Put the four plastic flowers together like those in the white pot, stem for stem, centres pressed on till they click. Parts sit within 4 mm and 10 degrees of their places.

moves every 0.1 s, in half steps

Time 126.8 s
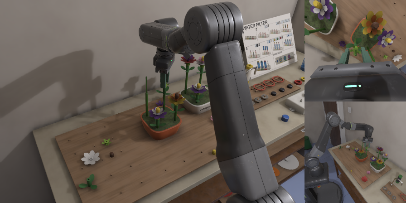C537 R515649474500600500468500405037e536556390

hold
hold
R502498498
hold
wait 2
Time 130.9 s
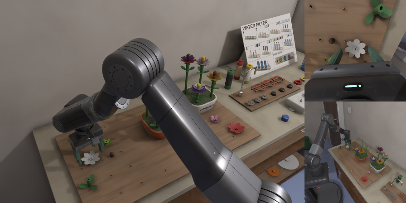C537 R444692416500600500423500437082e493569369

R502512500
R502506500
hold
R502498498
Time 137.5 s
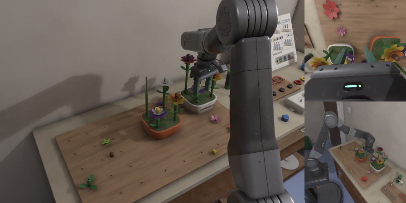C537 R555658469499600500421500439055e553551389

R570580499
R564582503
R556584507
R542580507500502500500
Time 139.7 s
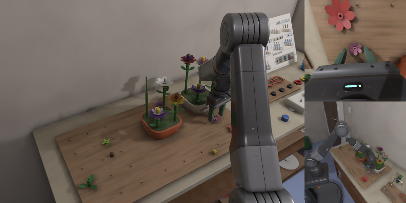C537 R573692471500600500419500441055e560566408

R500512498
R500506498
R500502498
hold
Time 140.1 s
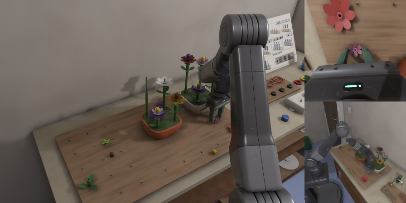C537 R573694471500600500420500440044e560567409

R500498498500500500496
hold
hold
hold
R498468494
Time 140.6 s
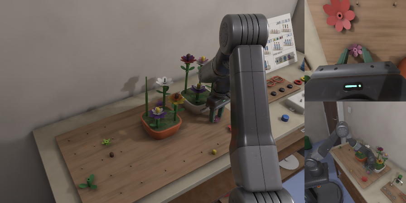C537 R573693471500600500420500440042e560567409

R494434490
R482414484
R466408479
R452406481
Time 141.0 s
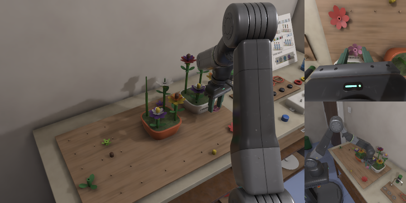C537 R568674468500600500420500440042e558558398

R442410485
R434416489
R430418495
R428422501
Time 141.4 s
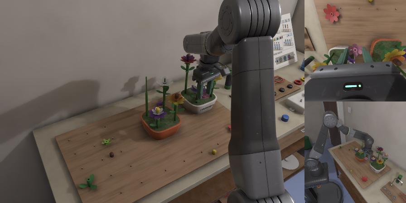C537 R553655466500600500420500440042e553550387

R424426507
R420430511
R418434513
R414444515
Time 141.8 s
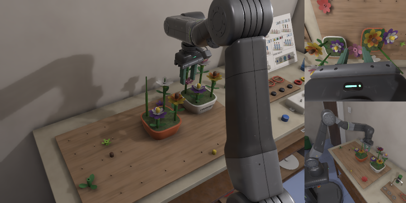C537 R538642469500600500420500441042e547548383

R410456517
R416472517
R428488513
R452498509
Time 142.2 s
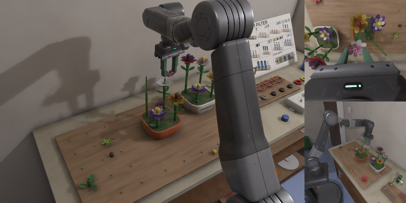C537 R518635473500600500420500440042e539552386

R472502504
R488500500
hold
hold
hold
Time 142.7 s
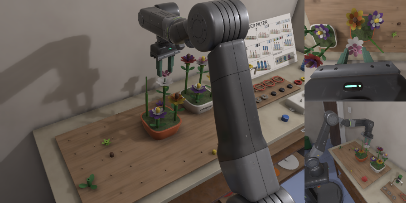C537 R515636473500600500420500441042e537553387

hold
hold
hold
R504498498
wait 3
R502506500
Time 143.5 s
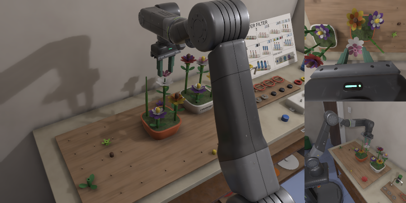C537 R515636473500600500420500440042e537553387

R502510500
R502512498
R502510498
R502512498
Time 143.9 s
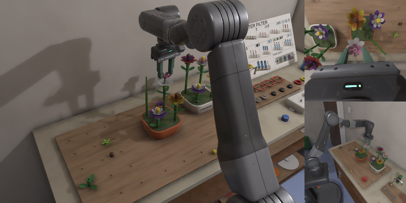C537 R516638474500600500420500440042e537553387

R502514498
R502516498
R502516498
R502510498
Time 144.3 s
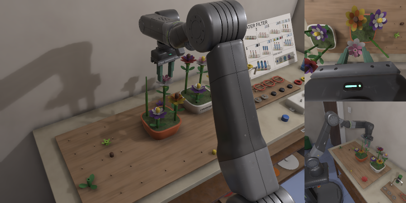C537 R515642474500600500420500440043e537554388

R502506498500500500510
hold
hold
hold
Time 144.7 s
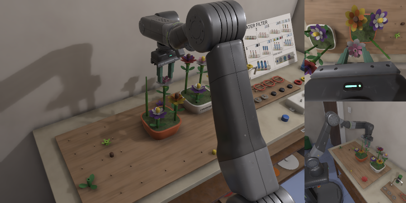C537 R515643474500600500420500440045e537554389

hold
hold
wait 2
R504488494502500500476
R510478488
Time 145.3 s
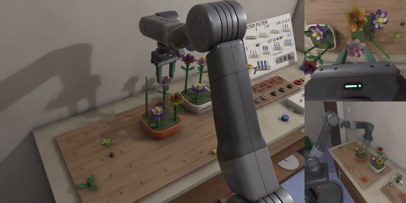C537 R516642473500600500420500441053e537554388

R526480470500498500500
R541490451
R557498435
R567506427
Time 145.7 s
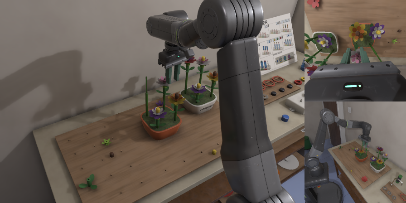C537 R524640464500600500420500440029e542547379

R569520425
R567534427498500500500
R563548431
R559560435
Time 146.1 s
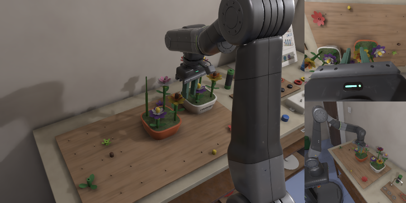C537 R539647448500600499420499440029e550541369

R557568441
R555570443
R551574445
R549576447
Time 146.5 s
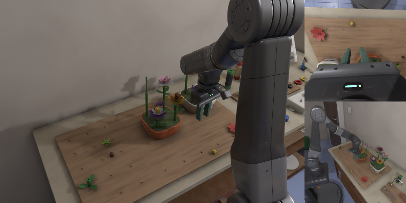C537 R551663435500600499420499440029e553541369

R547580451
R545580453502502500500
R537572461
R528562472
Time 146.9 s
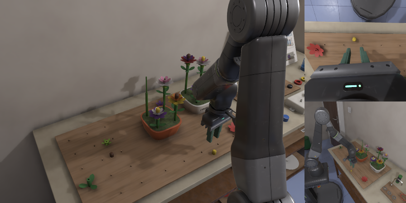C537 R561681425499600500420500440029e554544376

R516544482
R508526490
R504512496
hold
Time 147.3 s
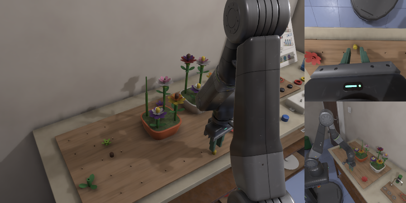C537 R563688423500600500420500440029e554547382

hold
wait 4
R498498498
hold
hold
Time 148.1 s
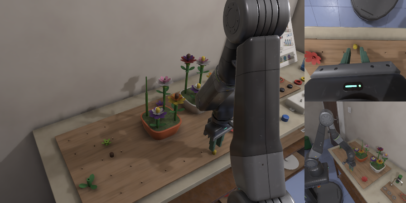C537 R563688423500600500420500440029e554547382

R500500500
hold
R500502498
R500510498
R500518498
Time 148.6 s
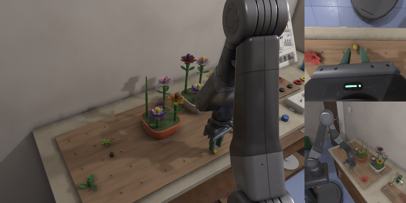C537 R563689423500600500420500440029e554547383

R500524498
R500522498500500500489
R500514498
R502508498
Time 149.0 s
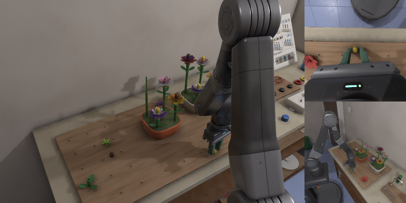C537 R563693423500600500420500440029e553550387

hold
R500500498
R500498498500500500483
hold
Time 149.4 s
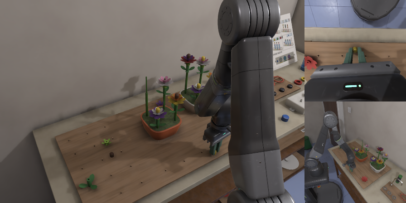C537 R563694423500600500420500440015e553550388

hold
hold
R498468500
R496434502
